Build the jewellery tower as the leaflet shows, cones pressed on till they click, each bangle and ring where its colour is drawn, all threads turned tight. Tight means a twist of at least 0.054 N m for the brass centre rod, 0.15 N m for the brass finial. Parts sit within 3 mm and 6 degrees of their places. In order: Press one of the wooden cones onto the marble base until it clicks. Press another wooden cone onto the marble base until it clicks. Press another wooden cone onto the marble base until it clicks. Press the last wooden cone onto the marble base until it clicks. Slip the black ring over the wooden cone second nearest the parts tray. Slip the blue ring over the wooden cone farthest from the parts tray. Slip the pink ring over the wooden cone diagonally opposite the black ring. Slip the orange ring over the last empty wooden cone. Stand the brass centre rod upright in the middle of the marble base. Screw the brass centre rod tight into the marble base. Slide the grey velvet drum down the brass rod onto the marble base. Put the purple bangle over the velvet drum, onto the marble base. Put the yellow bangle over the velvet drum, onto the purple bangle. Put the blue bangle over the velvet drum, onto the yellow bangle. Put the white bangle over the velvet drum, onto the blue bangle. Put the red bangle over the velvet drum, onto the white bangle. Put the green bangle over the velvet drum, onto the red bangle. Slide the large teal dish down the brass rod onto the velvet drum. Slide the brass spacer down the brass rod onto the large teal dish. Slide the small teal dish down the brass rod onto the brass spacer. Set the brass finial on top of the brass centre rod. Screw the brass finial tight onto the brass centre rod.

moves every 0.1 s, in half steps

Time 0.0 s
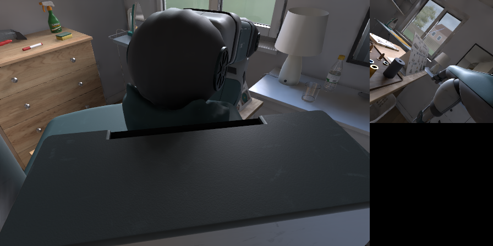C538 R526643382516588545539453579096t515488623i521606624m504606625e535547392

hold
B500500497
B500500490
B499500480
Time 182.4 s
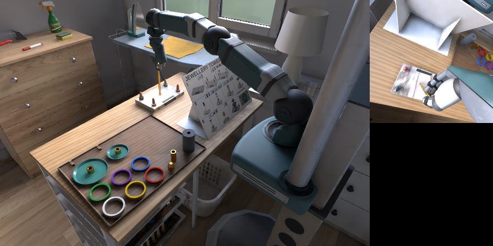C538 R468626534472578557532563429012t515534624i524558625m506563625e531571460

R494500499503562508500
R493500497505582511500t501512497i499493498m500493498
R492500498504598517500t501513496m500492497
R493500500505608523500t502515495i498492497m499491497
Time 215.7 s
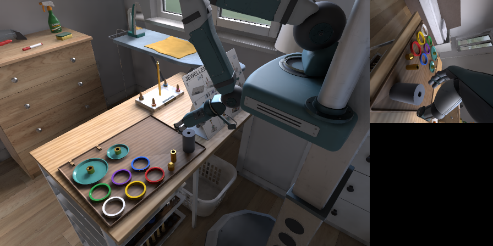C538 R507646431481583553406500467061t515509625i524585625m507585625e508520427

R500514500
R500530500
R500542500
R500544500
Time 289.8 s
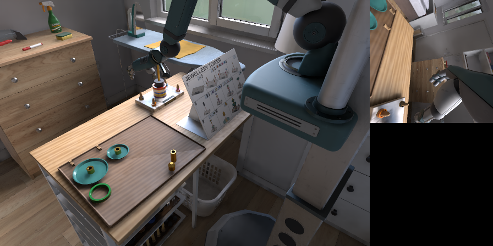C538 R455621487490582556401491496080t515499625i524595625m506594625e524499442

R471516388493484500500
R468518387496482500500
R468518387496482500500
R471520388493482500500
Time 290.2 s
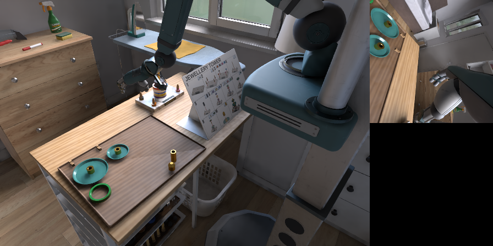C538 R449624464483584551402491483080t515499625i524595625m506594625e519500433

R471522388493482500500
R469524389493482500500
R469522389494482499500
R469524389494482499500
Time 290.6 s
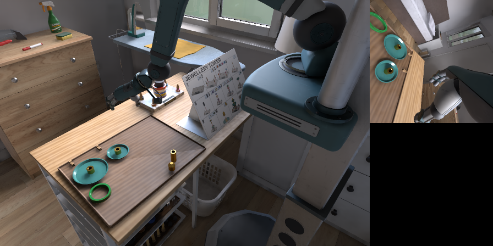C538 R443629442478586545405491472080t515499625i524595625m506594625e514502423

R470526386494482499500
R471526388494482499500
R471528388494482499500
R471530388494484499500
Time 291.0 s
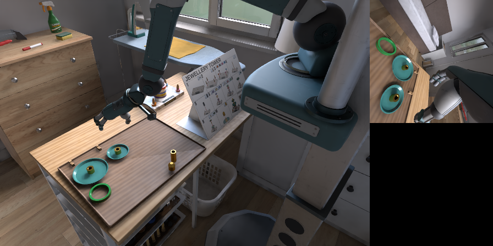C538 R437635419474588539409490460080t515499625i524595625m506594625e509507412

R472534390494484499500
R470534391494484499500
R473538391494484499500
R473542391494484499500
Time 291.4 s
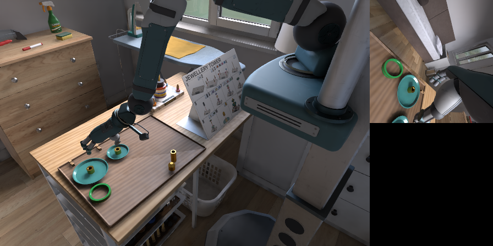C538 R431643397471590533414490450080t515499625i524595625m506594625e506515400

R472546394494486499500
R473552399496486498500
R477558405496488498500
R482560424496490498500
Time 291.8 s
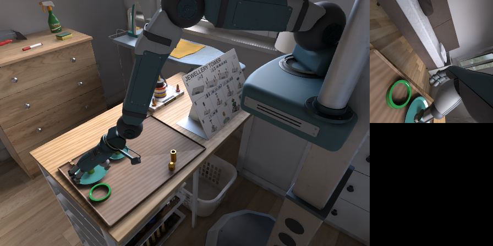C538 R426654377470591528418490443080t515499625i524595625m506594625e503527390

R489556445497494499500
R494544468
R499528487
R501512494
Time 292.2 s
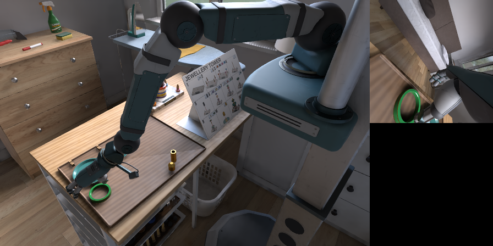C538 R425662372470592526420490441080t515499625i524595625m506594625e503537386

R501504497500500500500
hold
hold
R500512500
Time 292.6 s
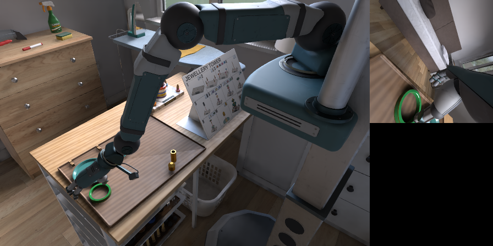C538 R425663371470592526420490441080t515499625i524595625m506594625e503538386

R500526500
R501534502
R498532501
R500526500
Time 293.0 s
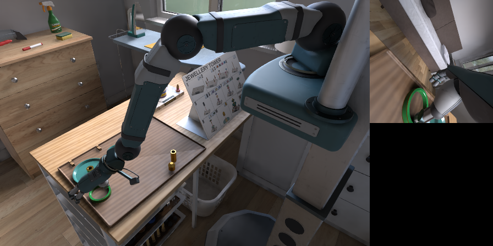C538 R425669372470592526420490441080t515499625i524595625m506594625e502544386

R503520501
R508510505
R514504510
R516500514500502500500
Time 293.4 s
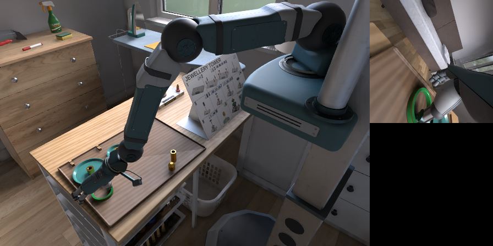C538 R426671373470592526419490442080t515499625i524595625m506594625e502546386

R513496513
R509484506
R504470502502498503500
R507466503508492509500
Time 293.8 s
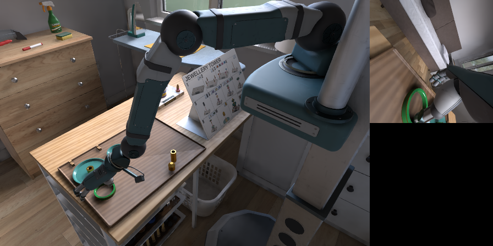C538 R428667374468591527420490441080t515499625i524595625m506594625e502542387

R513472509516484514500
R516482511521480518500
R516488511524480518500
R518494510524480518500
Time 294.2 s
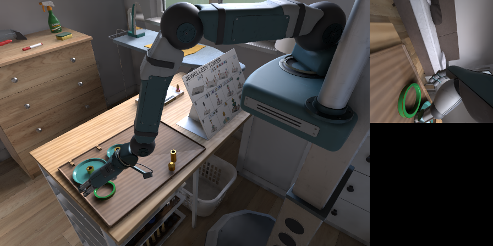C538 R431663376453581534430490429080t515499625i524595625m506594625e502538387

R515496509522482516500
R513500509518488512500
R508502505510492508500
R504502502505496504500
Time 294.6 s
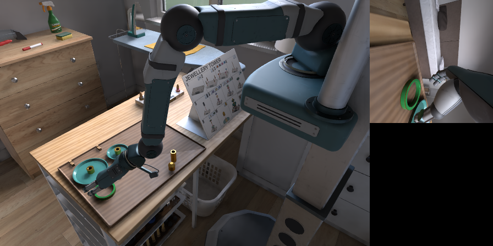C538 R433663377444573538437492423080t515499625i524595625m506594625e502539386

hold
hold
R502512503
R506524506
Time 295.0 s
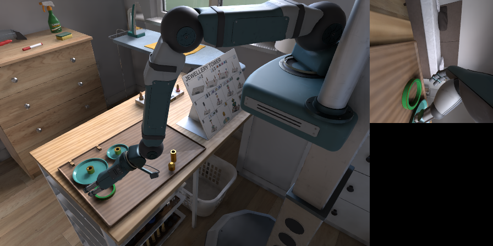C538 R433664378444573539437492422080t515499625i524595625m506594625e502540386

R505534504
R501536502
R500530500500500500500
R500520500
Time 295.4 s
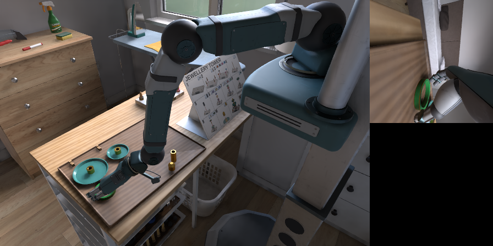C538 R433671378444573539437493423080t515499625i524595625m506594625e502547387

R500510500
hold
hold
Rt500504500i500495500m500495500
hold
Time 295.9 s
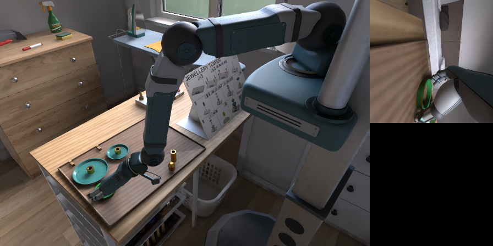C538 R433672378444573539437493423076t515501625i524592625m506592625e502548387

R502498499t500504500i500495500m500495500
Rt500504500i500495500m500495500
Rt500504500i500495500
Rt500501500i499500500
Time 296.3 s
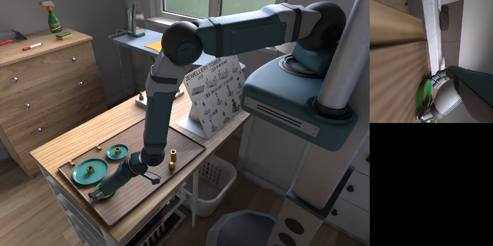C538 R433672378444573539437492422068t515504625i524588625m506586625e502548387

Rt500503500i499499500
Rt500507500i499497500m500498499
R500496500t500510500i500494500m500497499
R501480502
